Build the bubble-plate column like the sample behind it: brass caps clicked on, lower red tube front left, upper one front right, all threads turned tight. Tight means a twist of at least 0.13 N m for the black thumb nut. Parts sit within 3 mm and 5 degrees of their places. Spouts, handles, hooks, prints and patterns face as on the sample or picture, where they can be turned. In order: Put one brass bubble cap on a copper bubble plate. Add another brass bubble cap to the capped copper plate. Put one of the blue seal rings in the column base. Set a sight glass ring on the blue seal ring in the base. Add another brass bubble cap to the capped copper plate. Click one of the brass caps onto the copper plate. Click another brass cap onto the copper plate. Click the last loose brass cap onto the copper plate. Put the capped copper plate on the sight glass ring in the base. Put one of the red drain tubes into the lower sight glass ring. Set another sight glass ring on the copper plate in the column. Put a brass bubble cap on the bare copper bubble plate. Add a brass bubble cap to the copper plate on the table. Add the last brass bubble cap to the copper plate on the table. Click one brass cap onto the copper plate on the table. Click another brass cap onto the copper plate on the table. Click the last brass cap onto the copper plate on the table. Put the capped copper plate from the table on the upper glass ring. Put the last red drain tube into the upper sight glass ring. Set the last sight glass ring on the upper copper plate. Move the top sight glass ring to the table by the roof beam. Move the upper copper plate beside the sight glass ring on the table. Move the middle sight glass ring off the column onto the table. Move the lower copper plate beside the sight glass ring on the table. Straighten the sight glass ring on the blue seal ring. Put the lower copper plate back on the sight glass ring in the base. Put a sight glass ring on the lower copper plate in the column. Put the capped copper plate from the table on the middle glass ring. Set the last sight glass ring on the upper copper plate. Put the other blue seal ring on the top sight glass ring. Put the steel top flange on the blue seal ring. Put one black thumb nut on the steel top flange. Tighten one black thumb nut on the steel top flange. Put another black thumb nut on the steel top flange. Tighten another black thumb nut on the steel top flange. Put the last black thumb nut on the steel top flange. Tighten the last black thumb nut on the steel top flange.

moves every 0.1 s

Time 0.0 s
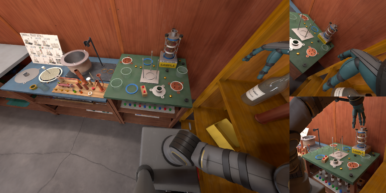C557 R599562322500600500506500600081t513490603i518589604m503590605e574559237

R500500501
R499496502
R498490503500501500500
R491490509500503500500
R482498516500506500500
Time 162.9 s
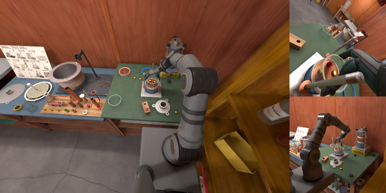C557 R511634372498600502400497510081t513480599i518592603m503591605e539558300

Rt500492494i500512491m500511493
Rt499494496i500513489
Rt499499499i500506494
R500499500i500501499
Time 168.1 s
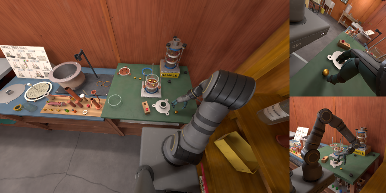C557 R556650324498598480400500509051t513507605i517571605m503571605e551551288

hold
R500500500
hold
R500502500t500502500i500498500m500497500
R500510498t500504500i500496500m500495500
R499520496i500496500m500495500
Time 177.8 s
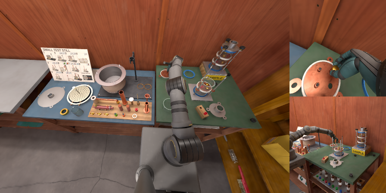C557 R554655425481598507533500594015t513524605i518550605m503553605e537592323

R497513502
R498512501
R500507500
hold
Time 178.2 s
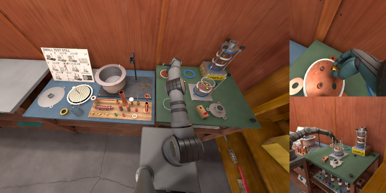C557 R553660426481598507533500594015t513524605i518550605m503553605e537594323

hold
hold
R501500500t500505499i499497499m500498500
Rt501500500i500499500m500499500
Rt500499500i500501500m500501500
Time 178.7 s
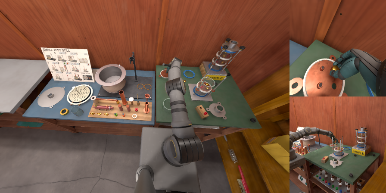C557 R553660426481598507533500594017t513523605i518551606m503553606e538595323

Rt500498500i500502500m500502500
R500499499t500498500i500503500m500503500
R500497499t500498500i500503500m500503500
R500493500t500495500i500509500m500506500
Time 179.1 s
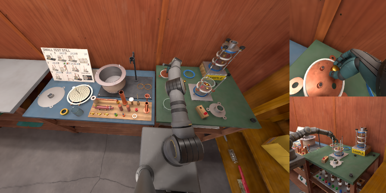C557 R553659425481598507533500594022t513520605i518554606m503556605e537594323

R500489500t499496500m500506500
R500488500t499498500
R500489499
R501493500
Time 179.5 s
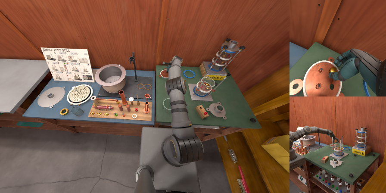C557 R553656425481598507533500594032t513517605i518561606m503561605e537592323

hold
R501499500
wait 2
R501493499t500499500i500501500m501501500
R503488497500499499500t500493500i500507500m501507500
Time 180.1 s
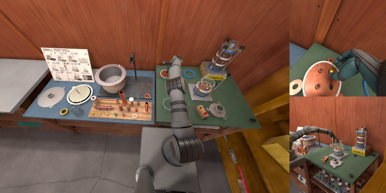C557 R553655425481598507533500594032t513517605i518562606m503562605e537592323

R509486489499498497500t500490500i500510500m500510500
R517490480498497495500
R527493469498496493500
R533494461498495492500
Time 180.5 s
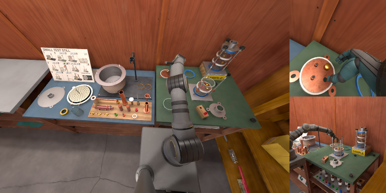C557 R559651420485599505530500595050t512508605i518571606m503571605e537584320

R535494457497494492500
R534494458497495492500e507468481
R530495464497495493500e506475484
R524496470498496494500
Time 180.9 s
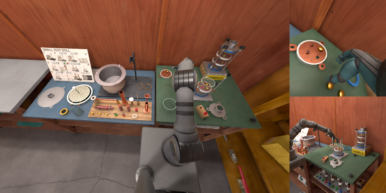C558 R572650405495600502524499597052t512507605i518571606m503571605e540572313

R518499479498497495500
R511502487499498497500
R506503494499499498500
hold
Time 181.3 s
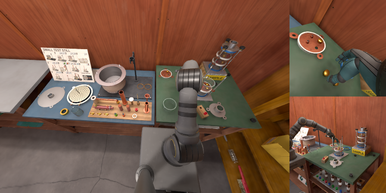C558 R577650399500600500521500598052t512507605i518571606m503572605e542569311

hold
hold
R500499500
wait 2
R500510500t500504500i499496500m500495500
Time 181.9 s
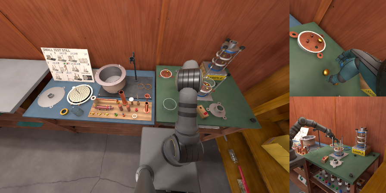C558 R577650399500600500521500598052t512507605i518571606m503572605e542569311

R500520500
R500528500m500495500
R500528500t500504500i500495500m500495500
R500524500t500504500i500495500m500495500
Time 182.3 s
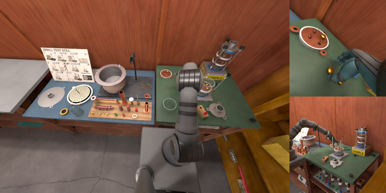C557 R575657399500600500521500598043t513511605i517567606m503566606e543570313

R500519499i500495500m500494500
R501510500t500504500i500494500m500494500
R500504500t500505500i500494500m500494500
Rt500505500i500494500m500494500
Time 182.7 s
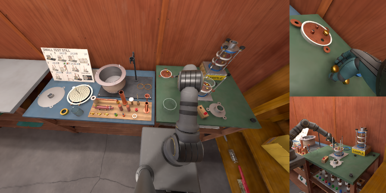C557 R575662399500600500521500598031t513516605i517560606m503559606e544572314

Rt500505500i500493500m500494500
Rt500506500i500493500m500494500
Rt500506500i500493500m500494500
Rt500506500i500493500m500494500
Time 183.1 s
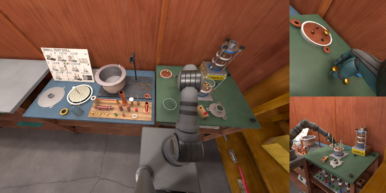C558 R577663399500600500521500598019t513521605i517553606m503553606e545573314

Rt500501499i500493499m500499499
Rt500505499i500497499m500498499
R501499500t500510497i500496498m500497498
R500493500t501513497i500496498m500496499
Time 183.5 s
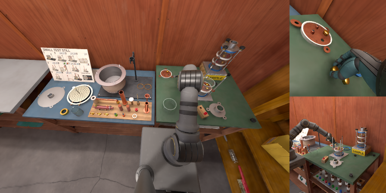C557 R575662399500600500521500598016t513522605i518549606m503551606e544572314

R499487501t501510498
R492482505
R484481511t500508498m501495498
R474481520
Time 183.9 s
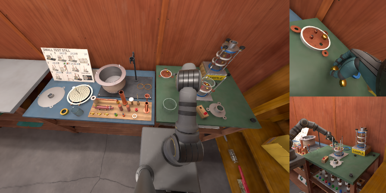C558 R575659400500600500521500598015t513523605i518549605m503551606e542572313

R465482527
R458485533
R455488535
R456494535
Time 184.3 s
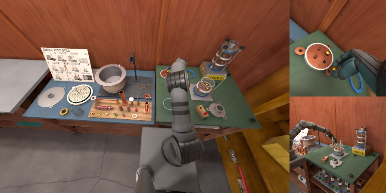C558 R561653411500600500521500598015t513523605i518549605m503551606e533578316

R460499532
R466504527
R473508521
R482509514501499500500
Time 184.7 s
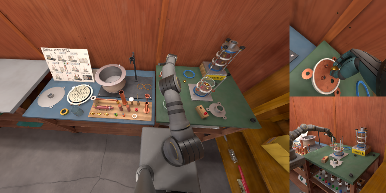C557 R547652421500600500521500598015t513523605i518549605m503551606e528588320

R489509508
R496506504
R499503501
hold
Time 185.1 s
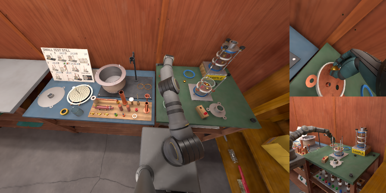C557 R544655424500600500520500598015t513523605i518549605m503551606e528592322

hold
hold
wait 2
R500504501
R500509502
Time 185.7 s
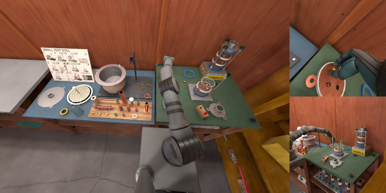C557 R544656424500600500520500598015t513523605i518549605m503551606e528592322

R500513503
R501512502
R501508500
hold
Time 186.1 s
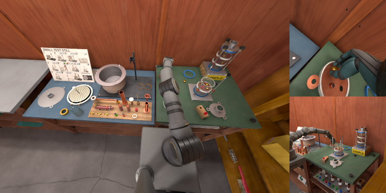C557 R544660424500600500520500598015t513523605i518549605m503551606e529595322

hold
hold
R500500500t500504499i500498499m500498499
Rt501500500i500499500m500499500
Rt500499500i500501500m500501500
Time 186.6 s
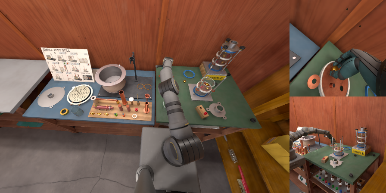C557 R544660424500600500520500598016t513522605i518549605m503552606e529595322

R501499500t500499500i500502500m500502500
R501498500t500498500i500503500m500503500
R501497500t500497500i500503500m500503500
R501493500t500493500i500510500m500509500
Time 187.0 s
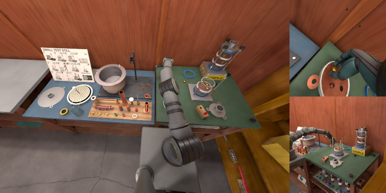C557 R544660424500600500520500598021t513520605i518552605m503555606e529595322

R500489500t500496500m500507499
R500488499t500499500
R500489499
R501493499
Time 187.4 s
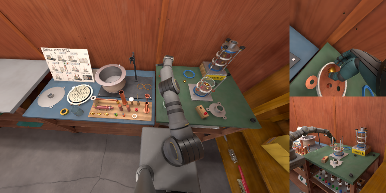C557 R543656424500600500520500598032t513516605i518560605m503561605e529593322

hold
hold
hold
R501493500500501501500t500496500i500505500m500504500
R504487498500502501500t500490500i500510500m500510500
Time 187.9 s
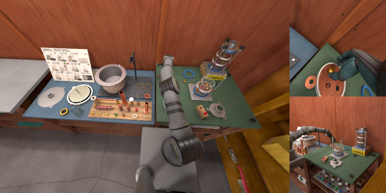C557 R544655424500600500520500598033t513517605i518562605m503562605e529593322

R512484492500505502500e496486495
R522487484501508503500e494478493
R534490476501512505500
R543492471502515505500
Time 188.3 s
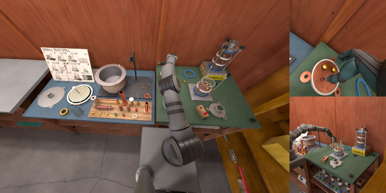C557 R550650420496600501528500596051t513508605i518571605m503571605e528585319

R550493468502516505500
R552495466502516505500
R553496466502516505500
R553497467502517505500
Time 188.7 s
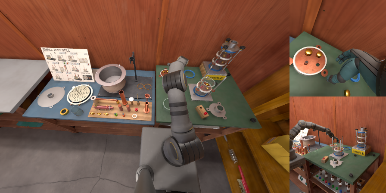C557 R567648408490599506547500588051t513507605i518571605m503571605e531575315

R550497469502516505500
R547498471502515505500
R541499475502513504500
R533502480502511503500e510494496
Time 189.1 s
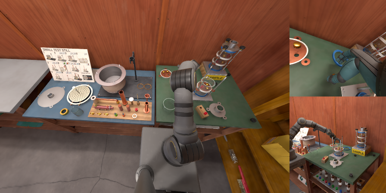C558 R585648398486598511563501578051t513507605i518571605m503571605e538570312

R523504486502509502500e506498499
R515505491502506502500e504500500
R507503495501503501500e502500500
R503501499e501500500
